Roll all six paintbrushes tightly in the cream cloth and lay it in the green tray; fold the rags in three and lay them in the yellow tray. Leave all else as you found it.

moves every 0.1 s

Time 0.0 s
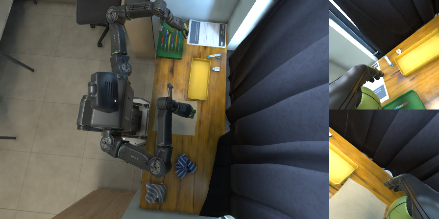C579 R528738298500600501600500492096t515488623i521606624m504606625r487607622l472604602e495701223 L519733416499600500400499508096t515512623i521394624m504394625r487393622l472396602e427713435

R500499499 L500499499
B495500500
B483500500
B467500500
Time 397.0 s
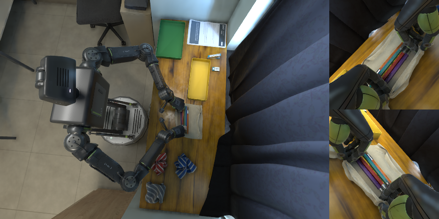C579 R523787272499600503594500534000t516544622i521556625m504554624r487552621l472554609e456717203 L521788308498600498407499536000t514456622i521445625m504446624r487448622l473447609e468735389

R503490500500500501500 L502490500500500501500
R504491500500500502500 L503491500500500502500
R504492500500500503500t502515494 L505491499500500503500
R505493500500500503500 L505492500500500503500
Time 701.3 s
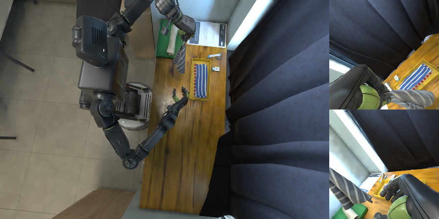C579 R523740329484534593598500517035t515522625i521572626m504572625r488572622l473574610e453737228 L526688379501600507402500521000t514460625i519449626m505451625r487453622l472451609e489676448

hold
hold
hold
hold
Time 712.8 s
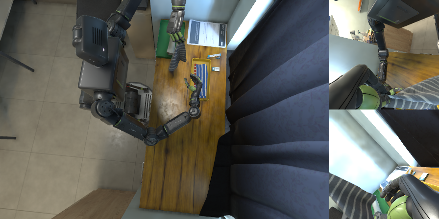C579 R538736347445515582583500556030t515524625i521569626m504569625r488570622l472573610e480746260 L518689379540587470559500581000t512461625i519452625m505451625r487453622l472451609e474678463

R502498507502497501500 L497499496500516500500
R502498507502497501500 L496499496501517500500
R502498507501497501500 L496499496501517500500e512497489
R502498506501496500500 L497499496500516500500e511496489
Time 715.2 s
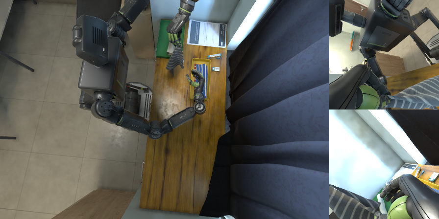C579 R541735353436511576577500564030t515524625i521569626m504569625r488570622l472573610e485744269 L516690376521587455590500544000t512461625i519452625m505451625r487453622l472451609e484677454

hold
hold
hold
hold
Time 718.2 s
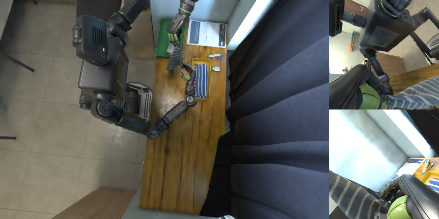C579 R528738365436510576577501564030t515524625i521569626m504569625r488570622l472573610e481750269 L516690376521587455590500544000t512461625i519452625m505451625r487453622l472451609e484677454

hold
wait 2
Rt500504499i500498499r500498500l500498500
R499499499t500508498i500496499m500498499
Rt500504500i500495500m500495500r500495500l500495500
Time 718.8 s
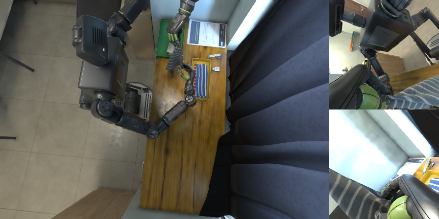C579 R528738366436510576577501564025t515528624i521567625m504569625r488569622l472571610e481750269 L516690376521587455590500544000t512461625i519452625m505451625r487453622l472451609e484677454

Ri500497501
Rt500501501i500497501m500496501r500495500l500495500
R500500499t500503500i500495500m500495500r500495500l500494500
R500500499500500499500t500504500i500494500m500495500r500495500l500494500
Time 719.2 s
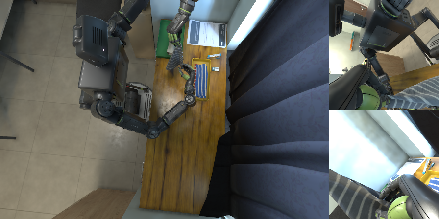C579 R528739366436510576577501564017t515531624i521563626m504563625r488563622l472565610e481750269 L516690376521587455590500544000t512461625i519452625m505451625r487453622l472451609e484677454

Rt500504500i500494500m500495500r500495500l500494500
Rt500504500i500495500m500495500r500495500
Rt500504500i500493500m500495500r500495500l500494499
Rt500504500i500493500m500495500r500495500l500494499
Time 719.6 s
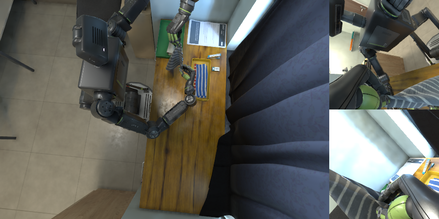C579 R528739366436511576577500564007t515535624i521557626m504557625r488557622l472559610e481750269 L516690376521587455590500544000t512461625i519452625m505451625r487453622l472451609e484677454

Rt500504500m500495500r500494500l500495500
Rt500504500i500493498m500495500r500494500l501495500
Rt500505500m500494500r500494500l501495500
Rt500506499m500494499
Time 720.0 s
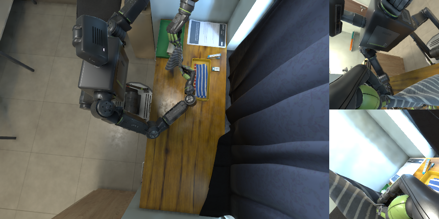C579 R528739366436511576577500564000t515537625i521551626m504552626r488549622l472551609e481750269 L516690376521587455590500544000t512461625i519452625m505451625r487453622l472451609e484677454

Rt500507498m500497498
Rt501516495i499490497m501495497l500499500
Rt502524491i499486494m501493496
Rt502526489i498485493m501492496
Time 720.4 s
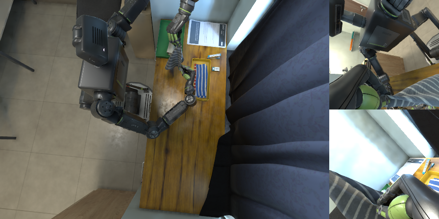C579 R528739366436511576577500564000t516537625i522550626m504551626r488547622l473549609e481750269 L516690376521587455590500544000t512461625i519452625m505451625r487453622l472451609e484677454

Ri497486494
Rt502525490
hold
hold
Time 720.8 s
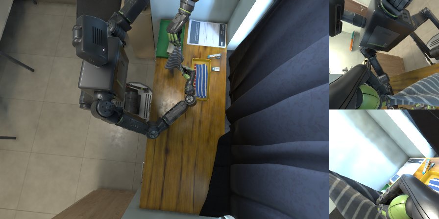C579 R528739366436511576577500564000t514540625i523549625m504551626r488547622l473549609e481750269 L516690376521587455590500544000t512461625i519452625m505451625r487453622l472451609e484677454

hold
Ri497486494m501491496
hold
hold
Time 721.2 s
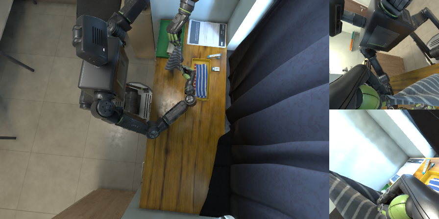C579 R528739366436511576577500564000t514541625i521550626m504551626r488547622l473549609e481750269 L516690376521587455590500544000t512461625i519452625m505451625r487453622l472451609e484677454

hold
hold
hold
hold
R499497498499500499500 L499499500501499500500
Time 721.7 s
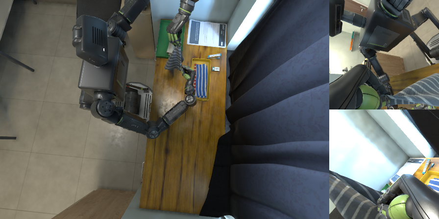C579 R528739366436511576577500564000t514541625i521550626m503551627r488547622l473549609e481750269 L516690376521587455590500544000t512461625i519452625m505451625r487453622l472451609e484677454

R498496495498501498500 L500500500502496501500
R498494492496501496500 L501502501503494503500
R498493490494502495500e503488484 L501503501503492505500
R498491487492502495500 L501504502504489506500
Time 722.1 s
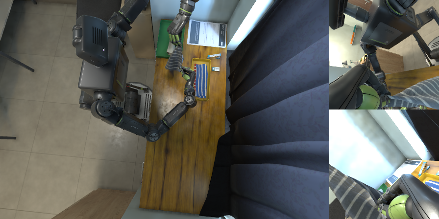C579 R528737363439520576578500563000t514541625i521550626m503551627r488547622l473549609e481747265 L517691377521590461585503553000t512461625i519452625m505451625r487453622l472451609e484677454

R497490485491502494500 L502505502506488506500
R497488485491502493500 L502506502507487506500
R497489485491502493500 L503506502506487506500e497495501
R497489485490503493500 L503506503506487507500
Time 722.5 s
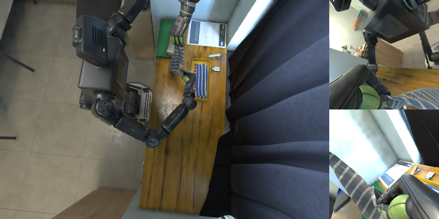C579 R527733356444536575580501560000t514541624i521550626m503551627r488547622l473549609e482740256 L518694379518595474573505568000t512461625i519452625m505451625r487453622l472451609e483676455

R497489485490503493500 L502505503506487507500
R497490485491502493500 L502506503506487506500
R497490485491502493500 L503506502506487506500
R497489486490502493500 L503506502506487507500
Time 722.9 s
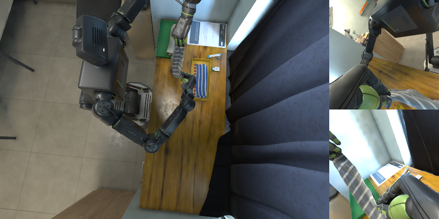C579 R527729350452552571583501556000t514541624i521550626m503551627r488547622l473549609e482732249 L519698380512598486558505582000t513461625i519452625m505451625r487453622l472451609e482676455

R497488486490502493500 L503506501506486507500
R497489486491502493500 L503507500506486506500
R497489486491503493500 L502507499506487506500e500494497
R497488487490503493500 L502507499506488507500
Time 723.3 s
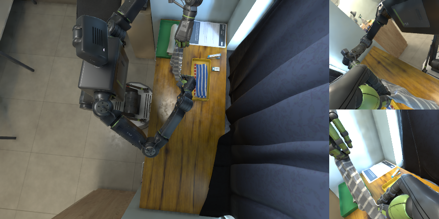C579 R526726345459564565584500553000t514541624i521550626m503551627r488547622l473549609e482724244 L521701381505600495542502591000t513461625i519452625m505451625r487453622l472451609e482674455

R497488488490502494500 L503506499504488508500
R498490490489502494500 L504507499502488509500
R498490492489502494500 L504508499500489511500
R498490493489501494500 L503508498499490512500
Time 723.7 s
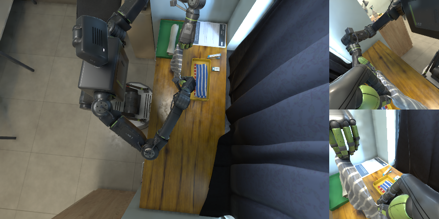C579 R526722339469578554586500550000t514541624i521550626m503551627r488547622l473549609e482716242 L522705381489599498523504597000t513461625i519452625m505451625r487453622l472451609e483675454

R497490493488501494500 L503507497499489512500
R497490493488501494500 L502507497499489512500
R497490493489501494500 L502508497499489511500
R497490493489501494500 L503508496499490511500
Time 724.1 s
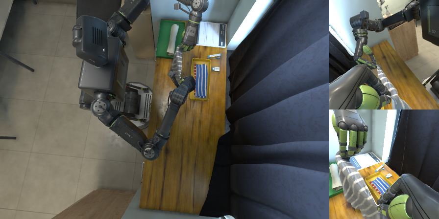C579 R526718336477589540587501549000t514541624i521550626m503551627r488547622l473549609e484708242 L523708379472596494506508599000t513461625i519452625m505451625r487453622l472451609e485677453

R497490493488502494500 L503508495499490512500
R498490494488502494500 L503509495499489512500e505511499
R498490494488501494500 L503509495499489511500e506516500
R497490494489501494500 L502509496499489511500e505516501
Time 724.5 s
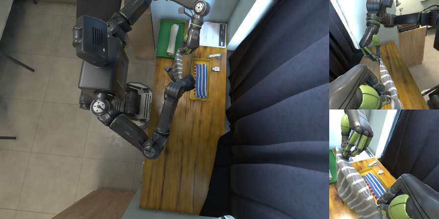C579 R526715333486596524589501546000t514541624i521550626m503551627r488547622l473549609e486700244 L524712377457590487489509599000t513461625i519452625m505451625r487453622l472451609e487682453

R497490494489502494500 L502508495499489512500e504516501
R497491494488502494500 L501508494499490512500e505517500
R497490494488501494500 L501508494499490512500
R497490494489501494500 L502508495499489511500
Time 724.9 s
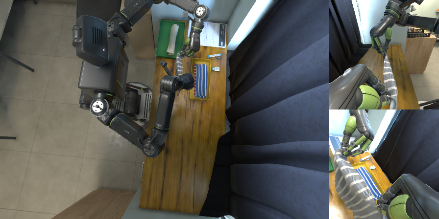C579 R525711330495600507590501544000t514541624i521550626m503551627r488547622l473549609e487693246 L525716375445580478472507596000t513461625i519452625m505451625r487453622l472451609e488689454

R497491495489502494500 L502508494499489511500e502514501
R497491495488502494500 L501508494499489512500
R497490496488501494500 L501508493499489512500
R497490496488501495500 L501508492498490511500e501515501
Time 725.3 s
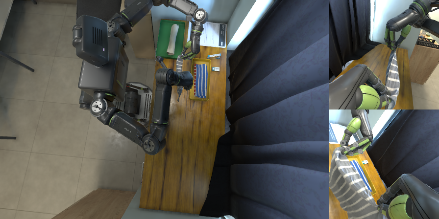C579 R525707327504599490591500542000t514541624i521550626m503551627r488547622l473549609e488686250 L526719371436569467456502590000t513461625i519452625m505451625r487453622l472451609e488693455

R497491496487502495500 L501509489496491510500e500522502
R497492497486502495500 L501510487494492509500e501524501
R497492498485502494500 L501510485493492508500e501524499
R497492498485503494500e499474517 L500510484493492508500e500524499
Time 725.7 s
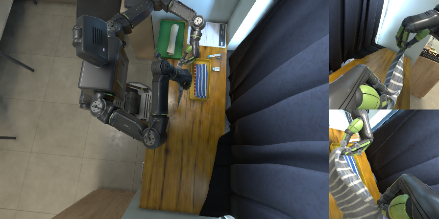C579 R524704326511595469592502539000t514542624i521550626m503551627r488547622l473549609e489678256 L526723365432557454445503584000t513461625i519452625m505451625r487453622l472451609e488703455

R497491498485503495500e495468517 L499508483492492508500e499523499
R497491499485502495500e493468517 L499507482492492507500e499523498
R497492499485502495500e493470519 L499508481493492507500e499524497
R497492499485503495500e492471520 L500508481493492508500e499524496
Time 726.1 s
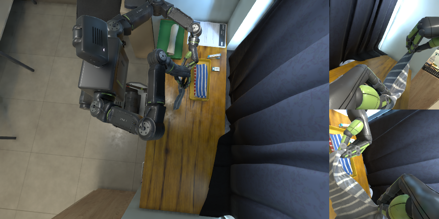C579 R524700325516584449594503534000t514542624i521550626m503551627r488547622l473549609e486664264 L527726357433543440435505576000t513461625i519452625m505451625r487453622l472451609e487713455

R497493499485503495500e490471521 L500508481492492508500e498524496
R497493499485502495500e489473522 L499508482492492508500e497525496
R497492499485502495500e489474523 L498507482493492508500e496525495
R496493499485502495500e488476525 L499508481493492508500e496525494
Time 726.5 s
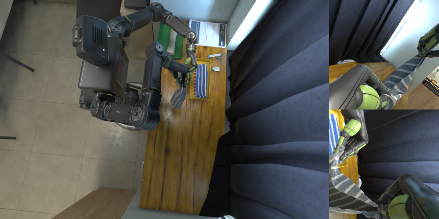C579 R523697324520569431595503530000t514542624i521550626m503551627r488547622l473549609e482652274 L527729349436528428426504568000t513461625i519452625m505451625r487453622l472451609e486724453

R497493499486502494500e487478526 L499508481492492508500e496523494
R497493498485502494500e486479527 L499509481492492508500e495523493
R497493498486503495500e485480528 L499507481493492508500e495524492
R497494499487502496500e485483526 L499506483494493507500
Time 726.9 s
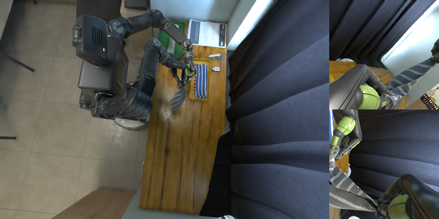C579 R522694323522551417597501526000t514542624i521550626m503551627r488547622l473549609e475643285 L527732341442512419419502558000t513461625i519452625m505451625r487453622l472451609e484733450

R498495499490502497500e486487523 L498505486495494506500
R498496498492501497500e491492516 L498504490496496504500
R498497498495501498500e496497510 L499503492497497503500
R499498499497500499500
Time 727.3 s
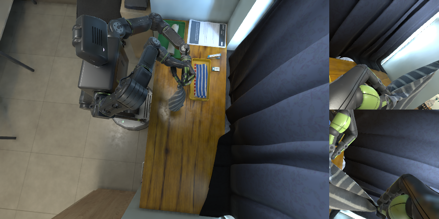C579 R522692323522541412597501524000t514542624i521550626m503551627r488547622l473549609e471639292 L527734337447504415415500553000t513461625i519452625m505451625r487453622l472451609e483738448

L499500498
hold
R498499499
hold
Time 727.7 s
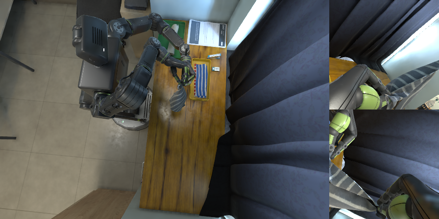C579 R522692323522541411597501525000t514542624i521550626m503551627r488547622l473549609e471639292 L527734337447504415415500553000t513461625i519452625m505451625r487453622l472451609e483739448

hold
hold
hold
hold
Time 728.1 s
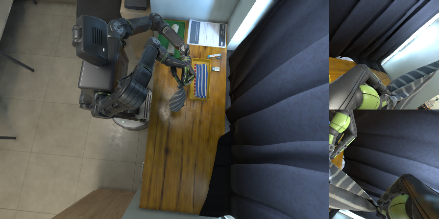C579 R522692323522541411597501525000t514542624i521550626m503551627r488547622l473549609e471639292 L527734337447504415415500553000t513461625i519452625m505451625r487453622l472451609e483739448

hold
hold
hold
hold
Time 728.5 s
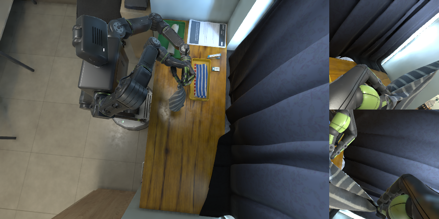C579 R522692323522541411597501525000t514542624i521550626m503551627r488547622l473549609e471639292 L527734337447504415415500553000t513461625i519452625m505451625r487453622l472451609e483739448

hold
hold
hold
hold
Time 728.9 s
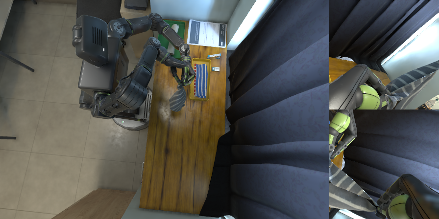C579 R522692323522541411597501525000t514542624i521550626m503551627r488547622l473549609e471639292 L527734337447504415415500553000t513461625i519452625m505451625r487453622l472451609e483739448

hold
hold
hold
hold
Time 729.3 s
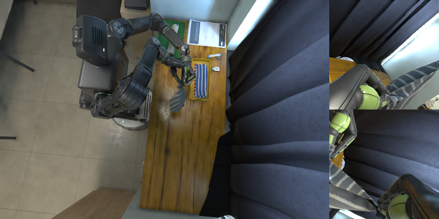C579 R522692323522541411597501525000t514542624i521550626m503551627r488547622l473549609e471639292 L527734337447504415415500553000t513461625i519452625m505451625r487453622l472451609e483739448

hold
hold
hold
hold
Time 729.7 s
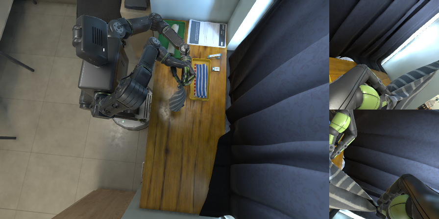C579 R522692323522541411597501525000t514542624i521550626m503551627r488547622l473549609e471639292 L527734337447504415415500553000t513461625i519452625m505451625r487453622l472451609e483739448

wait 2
Lt504476490i501509496m500505497r500499500l500499500
Lt503486495i501502499m500500499r500496500l500496500
Lt502497499i502493502m499495500r500494499l500492500
Lt501501499i501493501m500494500r500493500l500494500
Lt502500499i501491500m500495500r500494500l500495500
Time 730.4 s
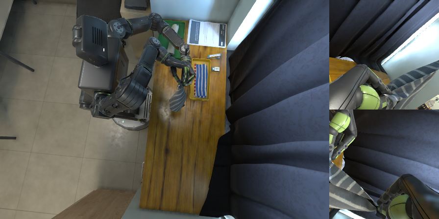C579 R522692323522541411597501525000t514542624i521550626m503551627r488547622l473549609e471639292 L527734337447504415415500553000t513462625i521449626m504446625r487447621l472444609e483739448

Lt502501499i500491499
Li500493499
Li500499500
L499499498t500503500i500500501m500498500r500497500l500497500
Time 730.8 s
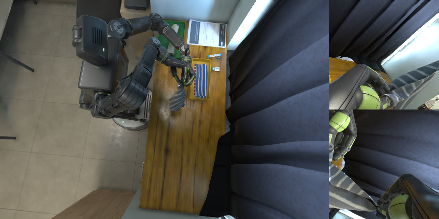C579 R522692323522541411597501525000t514542624i521550626m503551627r488547622l473549609e471639292 L527734337447504415415500553004t515462624i521442625m504444625r487444622l472442609e483739448

L499500498i500501500
Lt500506501i500496500m500494501r500494500l500494500
L498500498m500495500
L498500498t500507500i500493500m500493500r500493500l500493500
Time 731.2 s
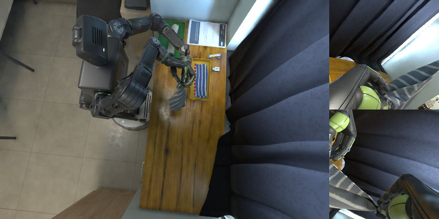C579 R522692323522541411597501525000t514542624i521550626m503551627r488547622l473549609e471639292 L527735337447504415415500553014t515468625i521439626m504438625r487438622l472436609e483739447

L499501498
L500501499t500507500i500493500m500493500r500493500l500493500
L500501500
L502501503t500507500i500493500m500493500r500493500l500493500
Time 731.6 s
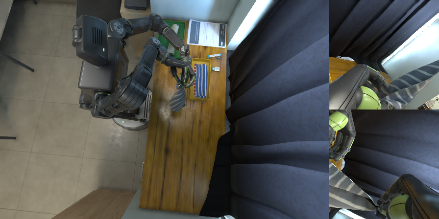C579 R522692323522541411597501525000t514542624i521550626m503551627r488547622l473549609e471639292 L527735337447504415415500553028t515475625i521432625m504431625r487431622l472429609e483739447

L505502507e496507499
L507503511t500505500i500495500m500496500r500496500l500495500e495509498
L507503512
L507501512i500499500
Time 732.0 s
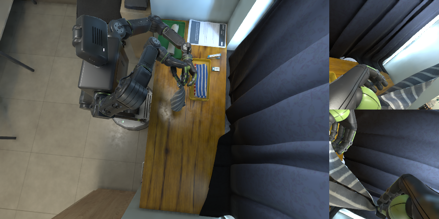C579 R522692323522541411597501525000t514542624i521550626m503551627r488547622l473549609e471639292 L531737342447504415415500553040t515480624i521426626m504426625r487426622l472423609e481742447

L507501512
L507501511
L506501510
L504500508
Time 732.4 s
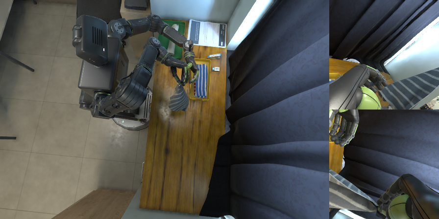C579 R522692323522541411597501525000t514542624i521550626m503551627r488547622l473549609e471639292 L534738347447504415415500553040t515481625i521426626m504426625r487426622l472423609e480742448

L503499505
L501499503
hold
hold
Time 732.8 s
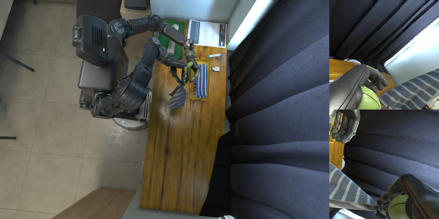C579 R522692323522541411597501525000t514542624i521550626m503551627r488547622l473549609e471639292 L535738348447504415415500553040t515481625i521426626m504426625r487426622l472423609e480742448

hold
hold
hold
hold
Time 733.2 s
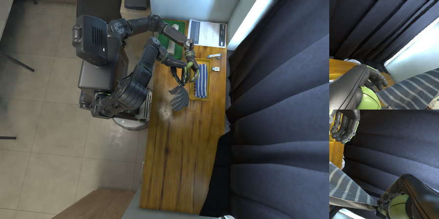C579 R522692323522541411597501525000t514542624i521550626m503551627r488547622l473549609e471639292 L535738348447504415415500553040t515481625i521426626m504426625r487426622l472423609e480742448

hold
hold
hold
hold
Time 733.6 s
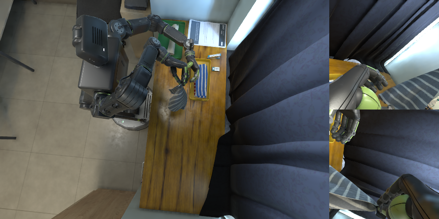C579 R522692323522541411597501525000t514542624i521550626m503551627r488547622l473549609e471639292 L535738348447504415415500553040t515481625i521426626m504426625r487426622l472423609e480742448

hold
hold
hold
hold
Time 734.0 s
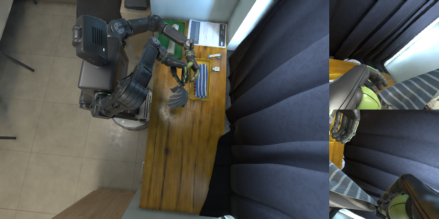C579 R522692323522541411597501525000t514542624i521550626m503551627r488547622l473549609e471639292 L535738348447504415415500553040t515481625i521426626m504426625r487426622l472423609e480742448

hold
hold
hold
hold
